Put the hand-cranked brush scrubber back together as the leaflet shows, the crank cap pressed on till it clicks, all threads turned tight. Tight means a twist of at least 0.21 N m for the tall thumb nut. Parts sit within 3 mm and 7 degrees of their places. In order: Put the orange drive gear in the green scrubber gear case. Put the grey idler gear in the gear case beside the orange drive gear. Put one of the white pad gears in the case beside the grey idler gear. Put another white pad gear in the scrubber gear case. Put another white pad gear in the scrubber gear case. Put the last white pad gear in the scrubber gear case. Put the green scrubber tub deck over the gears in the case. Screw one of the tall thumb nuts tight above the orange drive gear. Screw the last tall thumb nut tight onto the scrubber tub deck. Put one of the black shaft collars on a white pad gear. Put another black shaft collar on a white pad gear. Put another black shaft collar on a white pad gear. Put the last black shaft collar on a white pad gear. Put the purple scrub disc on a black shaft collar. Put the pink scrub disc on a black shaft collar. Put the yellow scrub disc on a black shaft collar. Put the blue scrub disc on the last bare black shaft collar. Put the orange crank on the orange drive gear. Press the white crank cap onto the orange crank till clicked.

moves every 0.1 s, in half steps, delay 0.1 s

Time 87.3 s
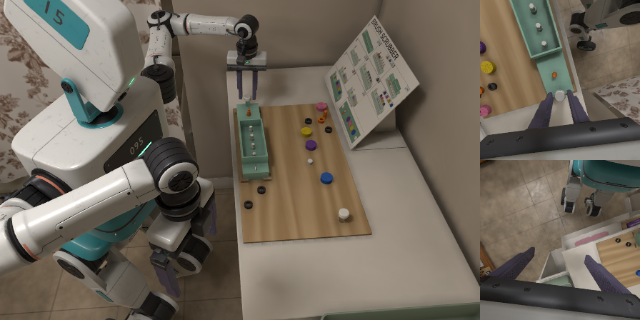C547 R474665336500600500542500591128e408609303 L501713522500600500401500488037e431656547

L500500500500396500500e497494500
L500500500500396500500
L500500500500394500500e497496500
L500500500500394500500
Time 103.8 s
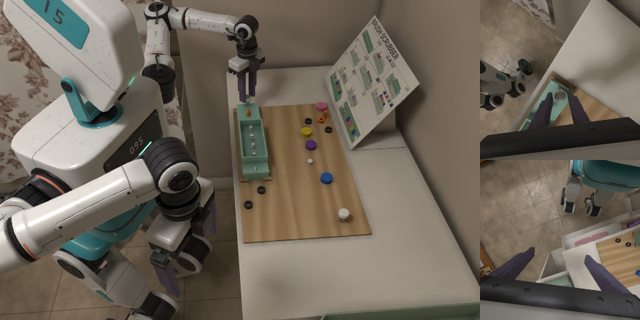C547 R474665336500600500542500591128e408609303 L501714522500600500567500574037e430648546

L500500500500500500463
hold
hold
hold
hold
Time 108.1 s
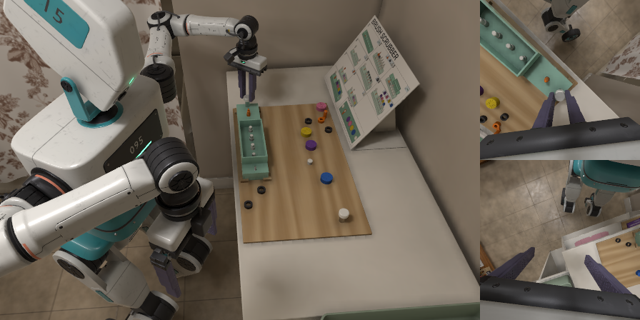C547 R474665336500600500542500591128e408609303 L501714522500600500417500556026e431656547

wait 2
L498500501501506502500e506506500
L498498501501512502500
L498498501500514500500
L498500501500514500500
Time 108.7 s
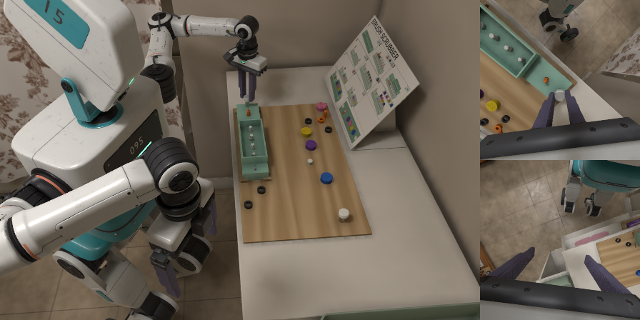C547 R474665336500600500542500591128e408609303 L501714522500600500421500561027e431657547

L498500501500510500500
L497500500501508502500
L500500500500500500500
hold
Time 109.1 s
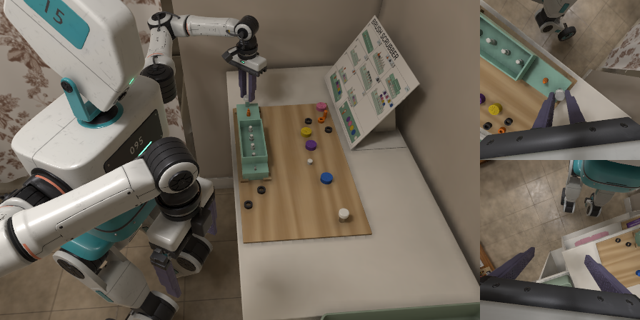C547 R474665336500600500542500591128e408609303 L501714522500600500424500565027e431657547

hold
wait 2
L498500501500532500500
L497500500500566500500
L496500498500580500500e500508500
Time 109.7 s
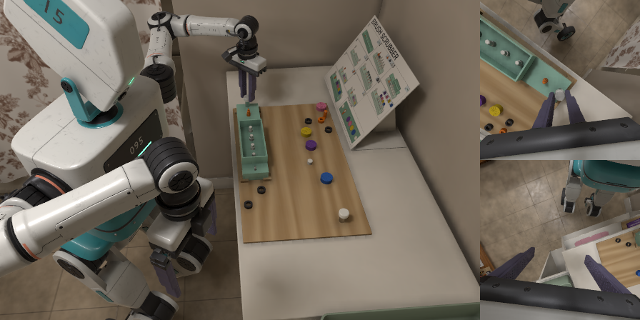C547 R474665336500600500542500591128e408609303 L501714523500600500429500571027e431657547

L497500500500576500500
L498500501500548500500
hold
hold
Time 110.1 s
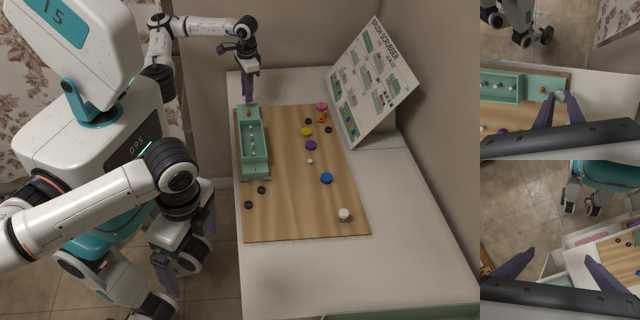C547 R474665336500600500542500591128e408609303 L501714522501600500471501596027e430658547

hold
L500500500501502502511
hold
L500500500500502500500
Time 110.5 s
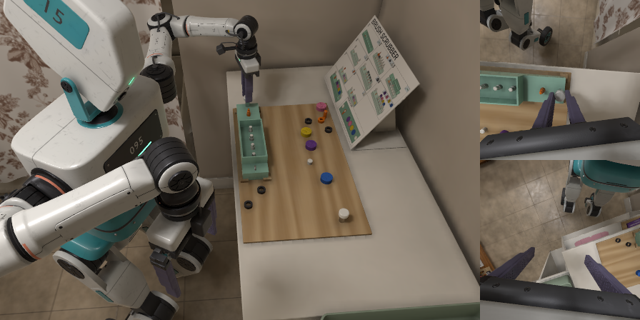C547 R474665336500600500542500591128e408609303 L501714522500600500472500596027e431658547

hold
hold
hold
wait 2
L500482500
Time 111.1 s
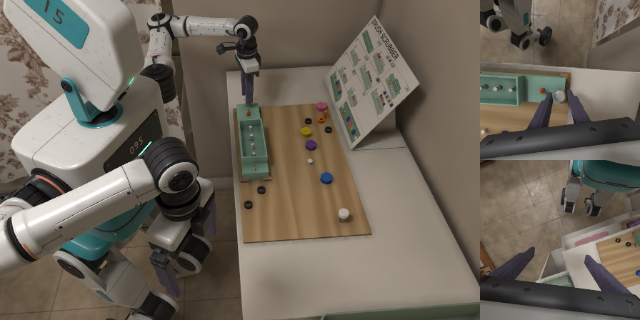C547 R474665336500600500542500591128e408609303 L501714522500600500472500596038e431658547

L500468500
L500474500500498500500e504482499
L502488496501496502500e503476500
L512498477501482502500e523488502
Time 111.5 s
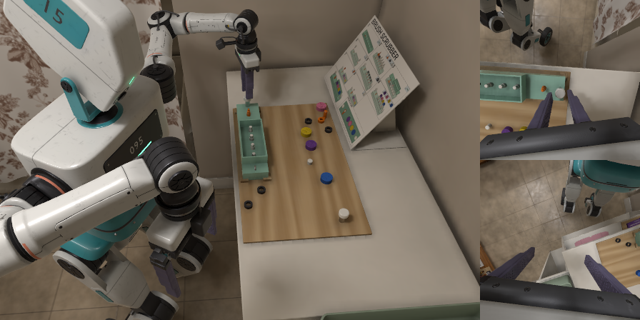C547 R474665336500600500542500591128e408609303 L501709522500600500471500596038e431655547

L528500452500466500508
L545500424500446500500
L557500401500430500500
L562500391499422498500
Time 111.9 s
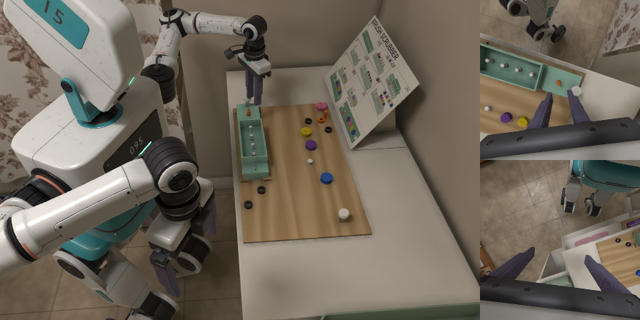C547 R474665336500600500542500591128e408609303 L510708506500600501437499578038e448654546

L562500388499420498500
L564500387499420498500
L567500387499418498500
L565500389499418498500
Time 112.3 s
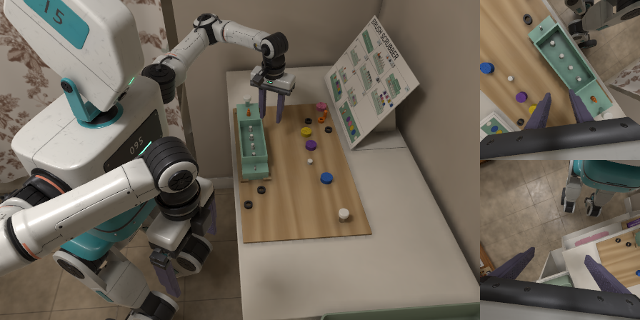C547 R474665336500600500542500591128e408609303 L524708482500600500404500528046e477658537

L564500387499418498500e611516423
L564500387499420498500e600508417
L564500387499420498500
L567500387500418497500
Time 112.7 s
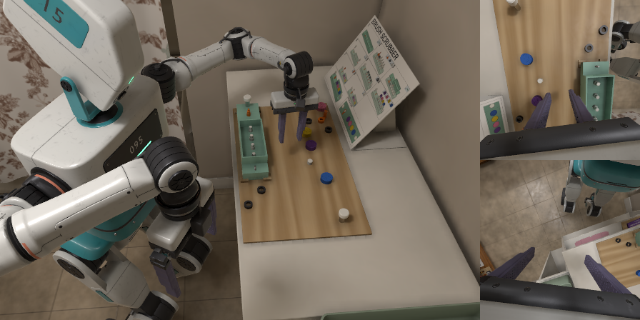C547 R474665336500600500542500591128e408609303 L537709457499600500405499468046e499661518

L567500387500418497500
L565500389500420497500
L565500389499420498500
L566500390499418496500
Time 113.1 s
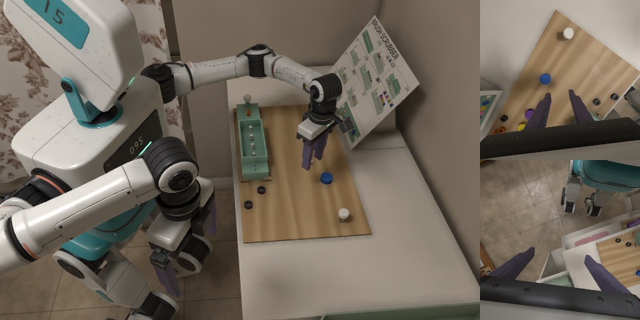C547 R474665336500600500542500591128e408609303 L551709432498600500441499419046e513661492

L566502390499420496500
L563514393500422497500
L558528402500428497500
L546532428499448496500
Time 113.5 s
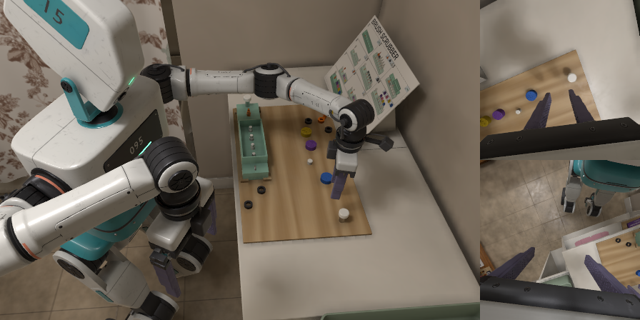C547 R474665336500600500542500591128e408609303 L564712408498600501495501400046e516659463

L532528457499468496500
L518518482499484496500
L507512496
L504506502
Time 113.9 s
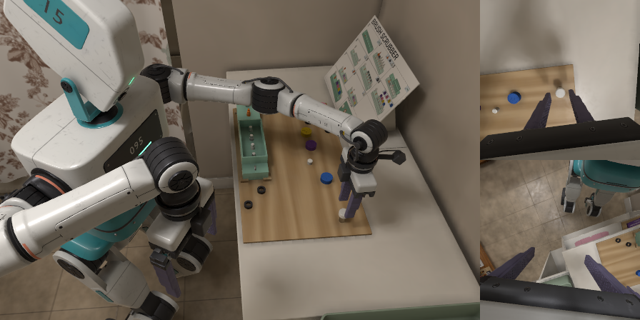C547 R474665336500600500542500591128e408609303 L567716402500600500510500401046e515659454

hold
hold
hold
L497512500
L496524498500502500500
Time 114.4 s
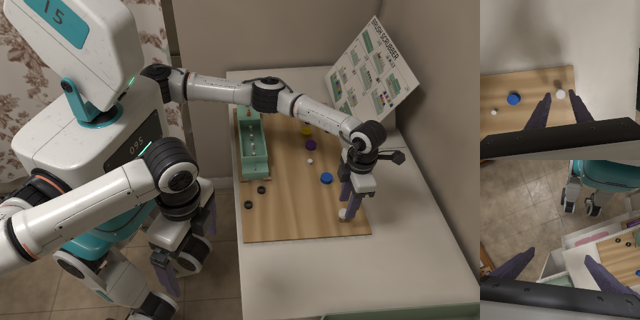C547 R474665336500600500542500591128e408609303 L568716402500600500510500400046e515660455

L497528500
L499524498500500500460
L500514500500500500460
L500504500500500500460
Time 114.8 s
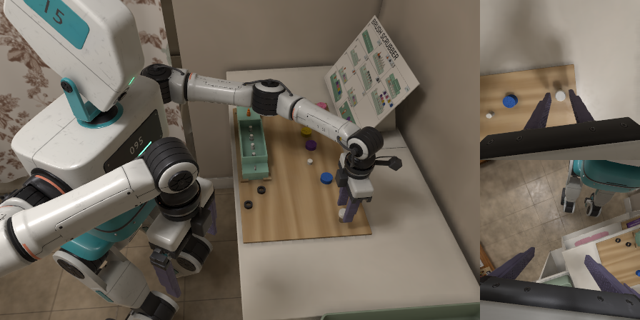C547 R474665336500600500542500591128e408609303 L567722402500600500509500400046e515662456

hold
L500500500500500500464
hold
hold
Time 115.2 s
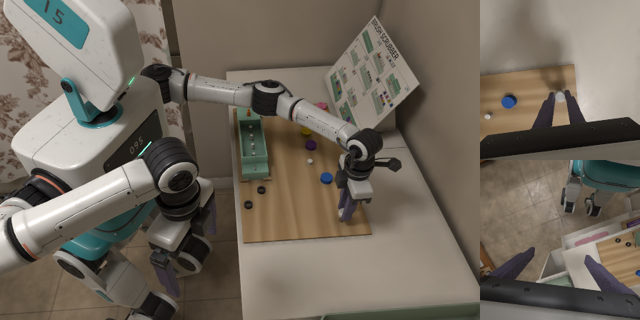C547 R474665336500600500542500591128e408609303 L567722402500600500509500400027e515663456

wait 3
L487478509500492500500
L470452520500482500500
L446432539500470500500
L422426554500458503500e503478595
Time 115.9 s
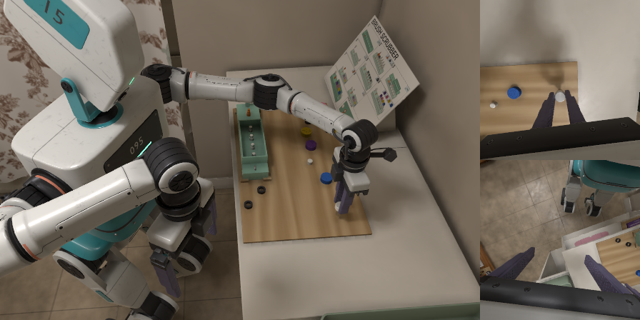C547 R474665336500600500542500591128e408609303 L561713407501600500522500402027e516661466

Re501498502 L409446566500450503500e493466612
L398478572500446503500e484474614
L393498571501442504500e476494607
L393500571500442506500
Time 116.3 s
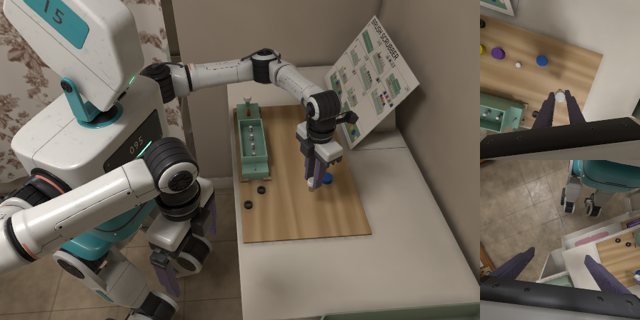C547 R474665336500600500542500591128e408609303 L540706421502600499558498419027e513656490

L394500573500442506500
L395502572501442504500
L400502568501446504500
L406500562501450504500
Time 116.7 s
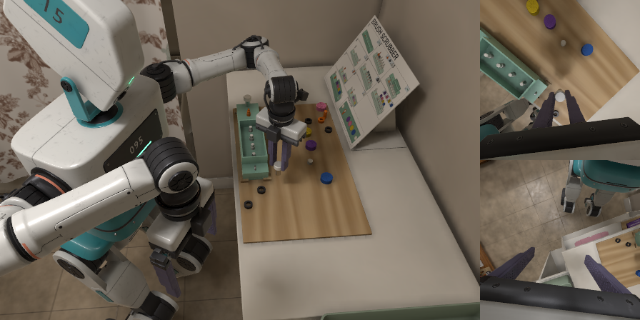C547 R474665336500600500542500591128e408609303 L518706437502600499587498450027e505657509

L430506547501462504500
L455512531501476504500
L478512514501488504500
L493508504
